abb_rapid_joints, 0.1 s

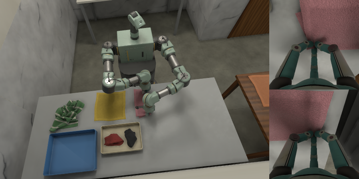R joints 98 4 -103 120 -116 90 118, 322 44 822, 0 0 -100, -86 50 0, 4, tips 0 -11 147, 8 6 147, -9 4 147. L joints 91 18 -96 90 -121 102 -110, 516 48 821, 0 0 -100, -87 -50 0, 4, tips 0 10 147, 9 -5 147, -9 -5 147. Torso joints 260. Base. Camera 955 -42 2029, -48 0 -88, 9 99 -5
T_ROB_R: MoveAbsJ [97.7,4.1,-102.6,120.0,-116.1,90.4,118.5], vmax, fine, tool0;
T_ROB_R: g_MoveTo 4.5;
T_ROB_R: Set_thumb [0.0,-11.1,146.7];
T_ROB_R: Set_index [8.2,5.5,147.3];
T_ROB_R: Set_middle [-8.9,3.8,147.4];
T_ROB_L: MoveAbsJ [90.8,17.9,-95.9,90.0,-121.2,101.8,-109.9], vmax, fine, tool0;
T_ROB_L: g_MoveTo 4.5;
T_ROB_L: Set_thumb [0.0,10.0,147.0];
T_ROB_L: Set_index [9.2,-4.5,147.0];
T_ROB_L: Set_middle [-9.3,-4.8,147.4];
Set_torso [260.0];
Set_base [0.0,0.0,0.0];

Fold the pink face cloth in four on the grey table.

T_ROB_R: MoveAbsJ [99.1,2.8,-102.7,118.9,-114.5,92.1,117.4], vmax, fine, tool0;
T_ROB_R: g_MoveTo 32.2;
T_ROB_R: Set_thumb [0.0,15.8,129.3];
T_ROB_R: Set_index [-25.0,-14.4,117.6];
T_ROB_R: Set_middle [23.6,-14.2,117.9];
T_ROB_L: MoveAbsJ [90.6,19.0,-94.6,90.7,-120.5,101.1,-110.0], vmax, fine, tool0;
T_ROB_L: g_MoveTo 33.8;
T_ROB_L: Set_thumb [0.0,-17.8,128.6];
T_ROB_L: Set_index [-24.4,13.6,118.7];
T_ROB_L: Set_middle [25.1,14.8,117.9];
